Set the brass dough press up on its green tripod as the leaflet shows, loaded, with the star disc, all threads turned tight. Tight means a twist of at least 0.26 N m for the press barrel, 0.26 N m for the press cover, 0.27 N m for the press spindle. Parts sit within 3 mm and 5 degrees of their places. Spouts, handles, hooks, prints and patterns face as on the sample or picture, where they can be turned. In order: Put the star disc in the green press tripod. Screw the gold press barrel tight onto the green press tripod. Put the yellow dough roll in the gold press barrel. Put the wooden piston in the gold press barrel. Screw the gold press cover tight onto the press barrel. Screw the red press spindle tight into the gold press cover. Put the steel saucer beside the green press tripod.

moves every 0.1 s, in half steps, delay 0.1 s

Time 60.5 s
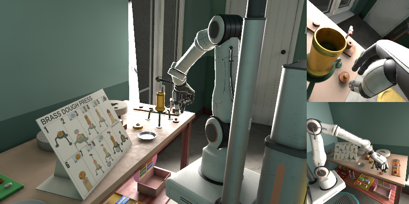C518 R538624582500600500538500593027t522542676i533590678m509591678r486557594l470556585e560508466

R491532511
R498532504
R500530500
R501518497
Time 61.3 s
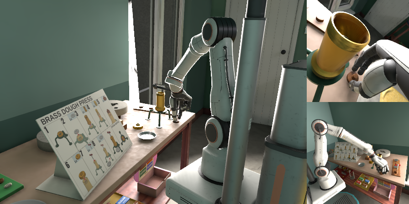C518 R535634585500600500539500592027t522542676i533590678m509591678r486557594l470556585e557510474

Rt500505500i500496500m500495500
Ri500496500m500495500
Rt500504500i500496500m500495500
Rt500504500i500496500m500499500
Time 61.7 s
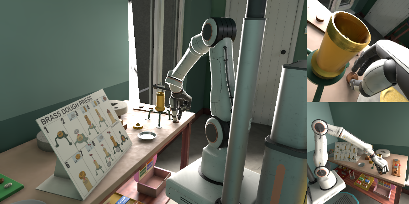C518 R535634585500600500539500592019t522546677i534587678m509587678r486557594l470556585e557510474

Rt499499500i500496500
Ri500495500
Ri500495500
Ri500495500
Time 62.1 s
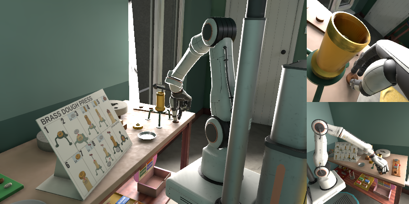C518 R535634585500600500539500592017t521546677i534582678m509587678r486557594l470556585e557510474

Ri500495500
Rt501505499i500499499m500498499r500500499l500500499
Rt501509498i499498498m500496498r500501496l501500497
R501496497r500500496l501501496
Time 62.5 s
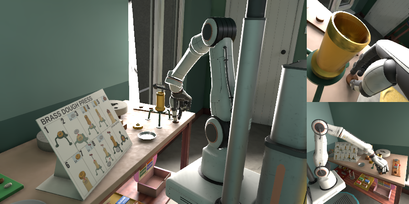C518 R535634585500600500539500592016t521545677i534578679m509586678r486557594l470556585e557510474

R501484497r500500496l501501496
R501468494r500500496l501501496
R500452490t501506498r500500496
R500450483r500501496l501501497
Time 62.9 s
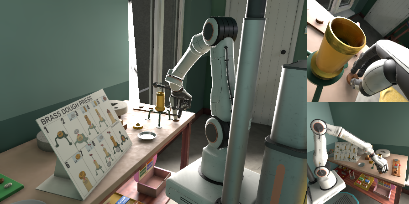C518 R535631584500600500539500592012t521548676i534582678m509582676r486557589l470557580e557509471

R499466488t501507498i499494498m500499500r500501496l500501497
Rt502507498r500501496l500501497
R500500500t502508498m500499500r500501496l500501497
Ri498493498r500501497l500501497
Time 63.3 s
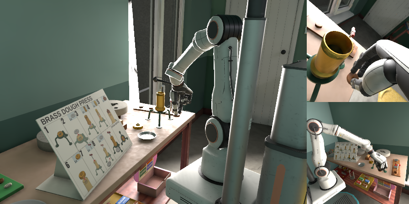C518 R535624582500600500539500592011t520549676i534582678m509582676r486558584l470558576e559508466

R502494499498498501500r499501497l500501497
R499474498498492501500
R496448498500484500500r499502499
R489420498500478500500
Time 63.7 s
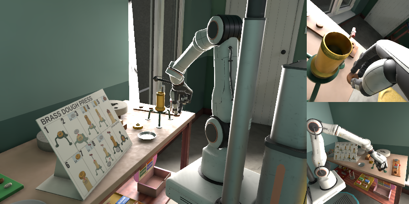C518 R535622582500600499536501593011t520550676i534583679m509581676r486559580l469559573e560508465

R483404497500472500500
R483396497500470500500
R485398496500472500500
R476400497498470501500
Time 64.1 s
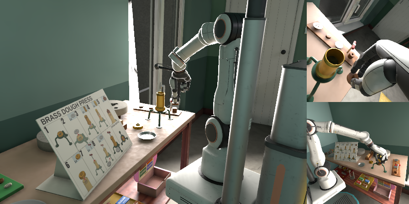C518 R532603582501600500518500598011t520550676i534583679m509581676r485560580l469559572e564506456

R464410500498468501500
R442438508498468501500
R422470514498468501500
R422498514499472503500
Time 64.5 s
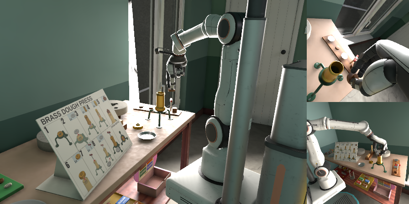C518 R524585582501600499495501600011t520550676i534583679m509581676r485560580l469559572e565506453

R438510513499480503500
R466512506501490502500
hold
hold
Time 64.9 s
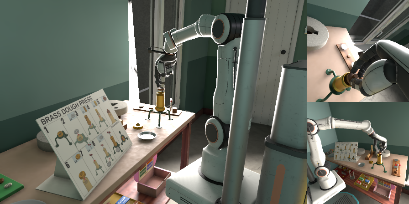C518 R511586584501600499479501598011t520550676i534583679m509581676r485560580l469559572e562507459

hold
hold
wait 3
R503502501
R503506501
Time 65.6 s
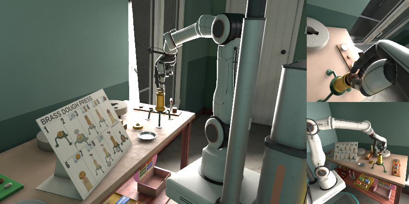C518 R511586584500600499480501598011t520550676i534583679m509581676r485560580l469559572e562507459

R502510499
R502510499
R500510500
R500508500
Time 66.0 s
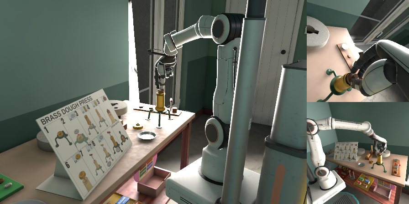C518 R511588584500600499480501598011t520550676i534583679m509581676r485560580l469559572e562507459

R502508499
R502508499
R502510499
R501510497
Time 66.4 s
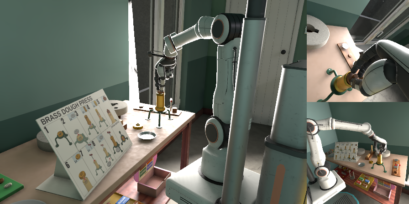C518 R511590585500600499480501598011t520550676i534583679m509581676r485560580l469559572e562507460

R501510497
R501510497
R502494499
hold
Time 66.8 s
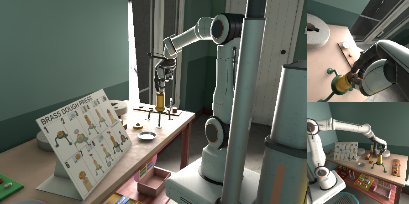C518 R511592585500600500480500598010t521550676i534583679m509581676r485560580l469559572e562507460

hold
hold
hold
hold
R502498499500498500500t501505499i499493498l500500501
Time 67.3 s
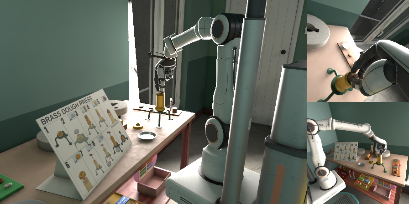C518 R511591585500600499480501598010t521550676i534583679m509581676r485560580l469559572e562507460

R502498499500496500500t501500500i499499499m500504501r500499505l501499502
R502498499500496500500t501495501i499505499m500508502r500497512l501498506
R502496499500496500500t501493501i500507500m500508502r500499508l501497507
R499482498t500492501i500507500r500499504
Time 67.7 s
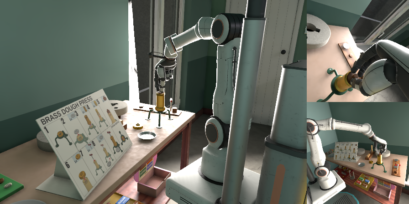C518 R511591585500600499477501597014t521549676i534584678m509585677r486559585l469558575e562507460

R499468498t500496500i500503500m500502500r500500503
R501462497r500500503l500500502
R502466499r500500503l501500502
R502478499r500499502l501500502
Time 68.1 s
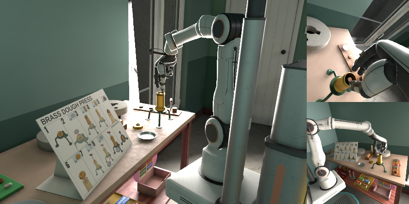C518 R511585584500600500477500597026t521543676i533590678m509590678r486558592l469556581e562507459

Rr500499502l501500502
Rl500500502
hold
R496500498t500497500i500503500m500503500l500499502
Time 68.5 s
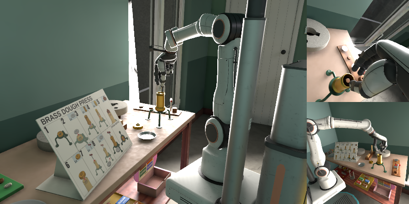C518 R511583585500600499477501597026t521543676i533590678m509590678r486557594l469556583e562507459

R473502489t500491500i500509500m500509500l501499501
R447506475500502500500t500486500i500514500m500514500
R427522463t500483500i500517500m500517500
R417540455500502500500
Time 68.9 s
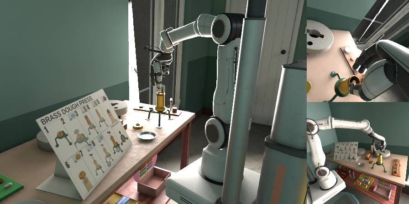C518 R503584581500600499478501597047t521532676i533601678m509601678r486557594l470555585e562507459

R419558448500502500500
R432568449500504500500
R442580450
R454590456499502503500
